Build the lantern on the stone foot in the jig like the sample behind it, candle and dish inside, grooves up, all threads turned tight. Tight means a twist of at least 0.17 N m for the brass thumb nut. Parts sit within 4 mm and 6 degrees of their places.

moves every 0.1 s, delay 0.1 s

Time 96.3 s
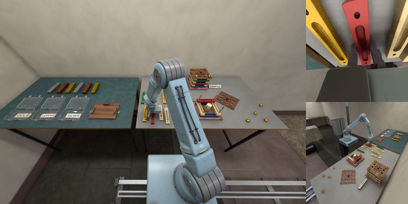C549 R492674366500600500600500501027e511552331

hold
hold
hold
R500495500
R500488500
R501474500
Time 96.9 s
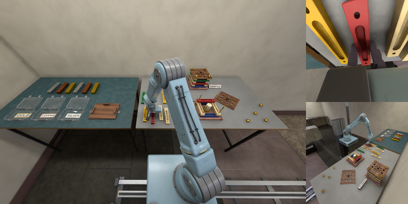C549 R492672366500600500600500501027e511550330

R502462501500501500500
R510457500500505499500
R521460499500509499500
R536470498500515500500
R547479498500520500500
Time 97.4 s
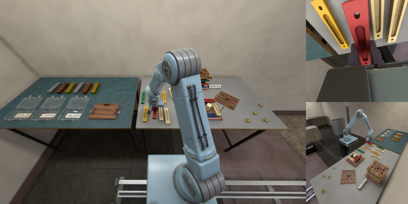C549 R504651365500600500599500483027e520537319

R553484498500522500500
R555484498500523500500
R556485497500524500500
R555486497500524500500
R555486497500524500500
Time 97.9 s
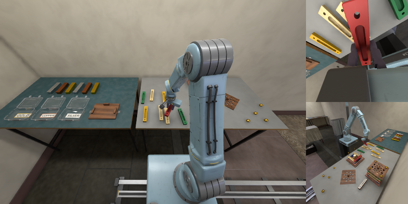C549 R533643364500600501582501443027e533530312

R555485498499524499500
R556485498499524499500e522494492
R554486498500523500500
R556486497501524500500
R556488497500524500500
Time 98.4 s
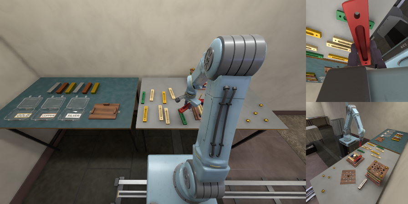C549 R564635363500600500548500412027e545527308

R556492498500524500500
R556496498500524499500
R556498497500523499500
R555499498500522500500
R548500498500517500500
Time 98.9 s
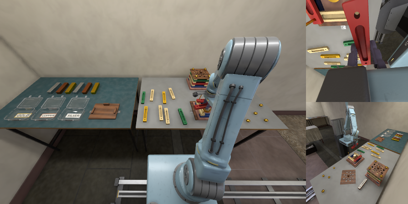C549 R591633362500600500511500401027e555529311

R536500498500511500500
R521500499500506500500
R510500500
R503500501
hold
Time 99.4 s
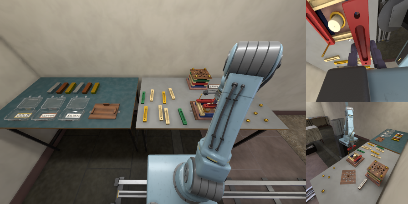C549 R602633361500600500500500400027e560532313

hold
R507499506502500498500
R514499511503499497500
R515500512503499498500
R512501510502500498500
R507503506
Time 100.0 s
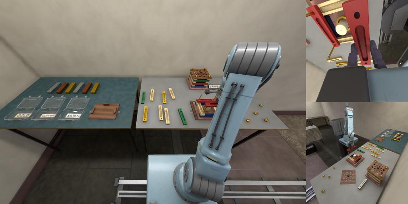C549 R608633366503600504501504400027e562534315

R502506503
R500508500501500500500
R500509499
R500509499
R500508500
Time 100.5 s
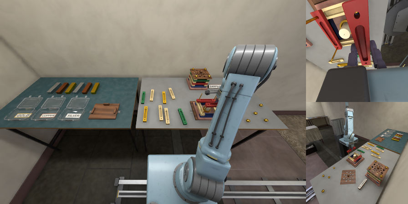C549 R608637366504600505501505400027e563535317

R500507500498500501500
R500507500497500502500
R500505500
R500501500500500501500
hold
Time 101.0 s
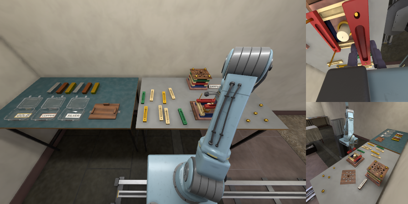C549 R608640366502600502501502400027e565537319

hold
R500504500499500501500
R500510500
R500522500499500501500
R500533500499500501500
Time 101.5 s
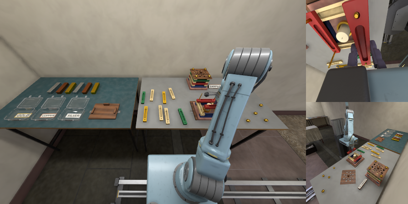C549 R609643367501600502500502400027e566540322

R500537500
R500533500
R500521500500500500500
R500510500500500500510
R500503501500500500506
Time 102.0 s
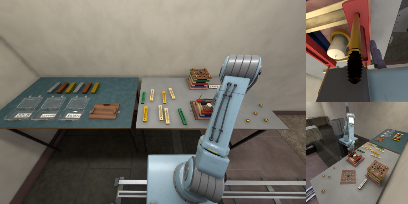C549 R609659367500600501501501400027e570547328

hold
R500500502
hold
hold
hold
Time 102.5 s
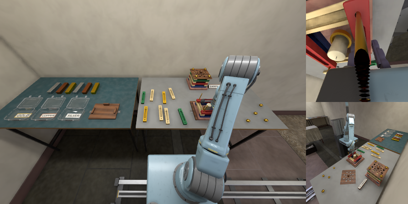C549 R609659367500600500501500400033e570547328

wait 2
R500495500
R500489500
R498476501500499500500
R495467504500496500500
R486471512500489500500
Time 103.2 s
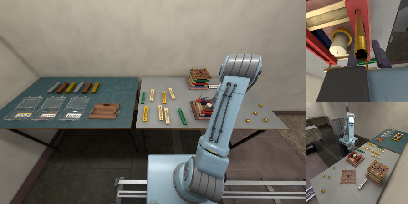C549 R607650368500600501503501400033e567543325

R476482521500482500500
R465495530500474500500
R459503534500469500500
R457508536500468500500
R456508537500468500500
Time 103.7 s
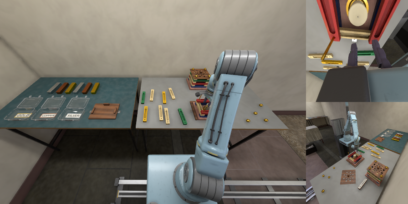C549 R589647383500600500549500413033e560544328

R456508536500468500500
R456509536500467500500
R457510536501468500500
R457512536501468500500
R457513536500468500500
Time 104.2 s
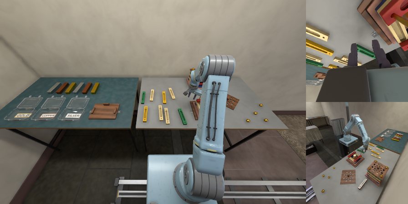C549 R565652403500600500591500458033e553553338

R457514536500469500500
R458514535501470501500
R460513533501471501500
R466512529500477500500
R473509522500485500500
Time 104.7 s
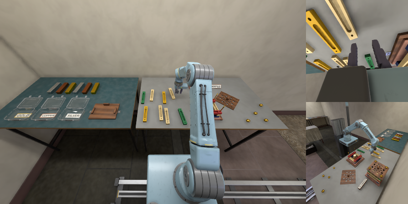C549 R544658420500600500600500507033e545570349

R484505514501493500500
R493502507501498500500
R498501502
hold
hold
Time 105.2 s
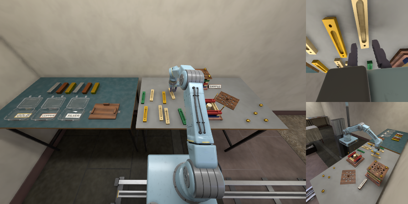C549 R538661425500600500598500517033e543575351

R501504502
R500508505
R500516509500501500500
R499522512500502500500
R499525511
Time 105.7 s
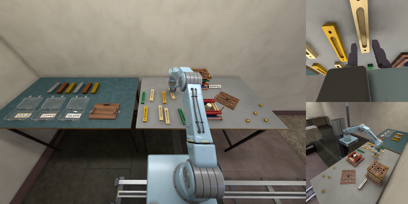C549 R538667429500600500599500516033e542582355

R500522506500501500500
R500515502
R500509501500500500487
R501504501
R502501500
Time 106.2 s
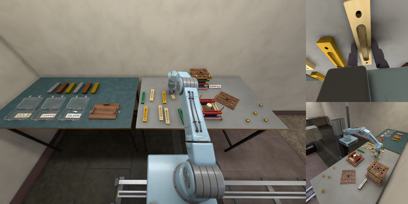C549 R538674431500600500599500515028e542589357

hold
hold
hold
R500495500500500500490
R500488500
R501472499
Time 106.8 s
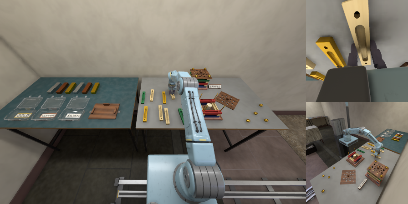C549 R538672430500600500599500515027e542588356

R503459497
R511455489500501500500
R520459480500502500500
R530468470500502500500
R536475462500503500500
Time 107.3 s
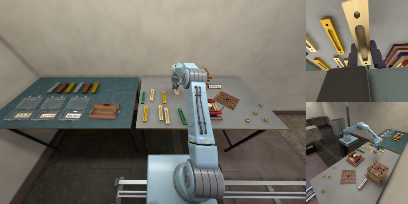C549 R547651422500600501599500513027e547567348

R540479458500503500500
R541479457500503500500
R541479457499503500500
R540480458499503500500
R540481458500503500500
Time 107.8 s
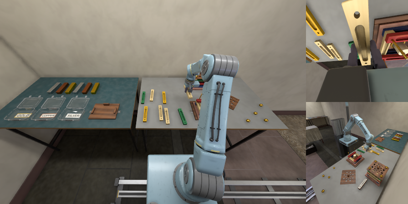C549 R571639397500600501600500506027e559546331

R541481458500503500500
R542485458499503500500
R540490459499503500500
R535495463500503500500
R527498471
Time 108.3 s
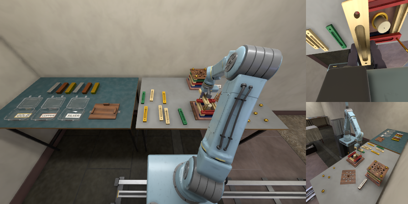C549 R592633376500600501600500501027e568535315

R517500483
R508500493
R502500498
R501500499
hold
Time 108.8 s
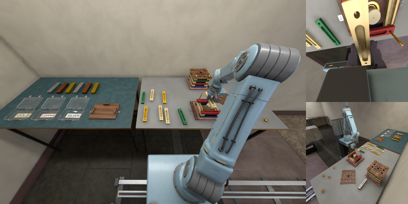C549 R595633372500600501600500501027e570534312

hold
R493499507501500501500
R488499514502500503500
R486500516502500503500
R489501513502500502500
R494504507502500501500
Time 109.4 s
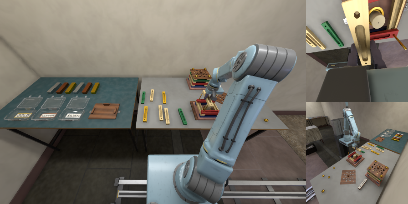C549 R591633377497600503600503501027e569535314

R498507502
R500508500
R500508500
R500508500
R500508499
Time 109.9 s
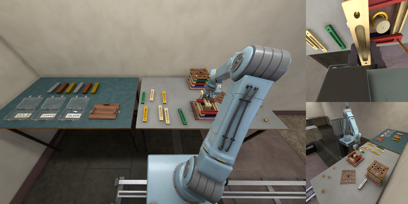C549 R590637379496600504600504501027e570536316

R500508500499500499500
R500507500498500498500
R500504500498500498500
hold
hold
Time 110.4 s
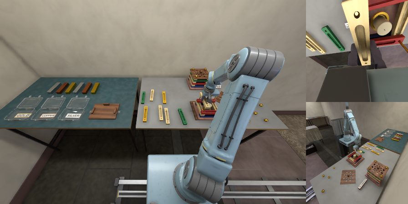C549 R590640378498600502600502501027e569538318

R500503500
R500508500499500499500
R500517500498500498500e504509509
R499526500e505512513
R500528500
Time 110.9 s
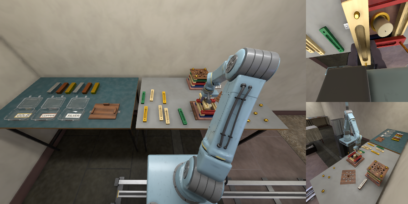C549 R590647379500600500600500501027e570541322

R500524500
R500515500
R500507500500500500510
R499502500500500500506
R498501500
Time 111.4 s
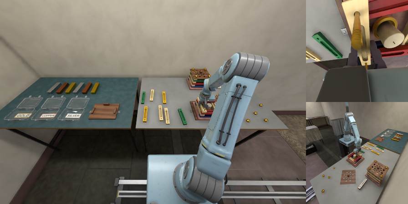C549 R589655379500600500600500501037e572545325

hold
hold
hold
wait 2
R500495500
R500488500
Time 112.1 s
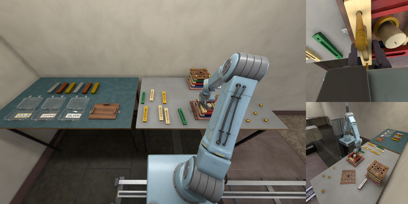C549 R589655379500600500600500501033e571544325

R497475499
R492467498
R479473495
R465489491
R453504488
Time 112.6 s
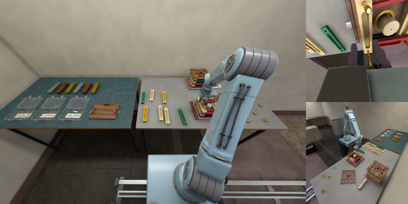C549 R582642377500600500600500501033e564536318

R446514486
R442518486499499500500
R443518486
R442519485
R443519485
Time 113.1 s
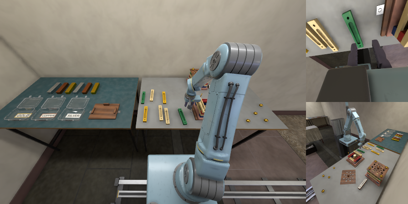C549 R553650369500600500600500501033e549535320

R443518485500499500500
R445517486
R453515488
R464512491
R478507494
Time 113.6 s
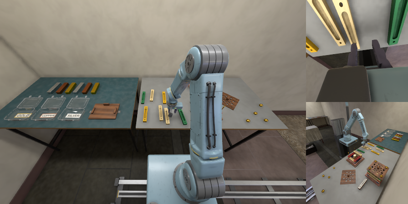C549 R525659362500600500600500502033e532538323

R489503497
hold
hold
hold
R500504502
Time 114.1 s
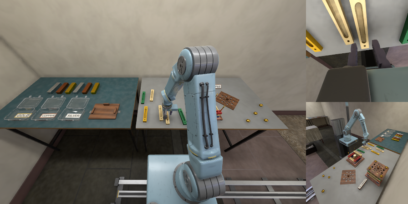C549 R520661361500600500600500502033e530538323

R500509504
R500517508
R500523510
R500524509500499500500
R501521505
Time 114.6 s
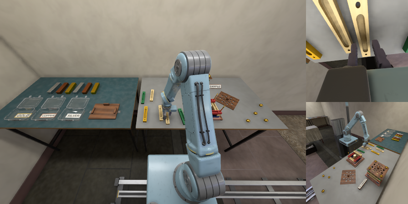C549 R520671365500600500600500503033e529546331

R501515502
R500509501500500500487
R501504500
hold
hold
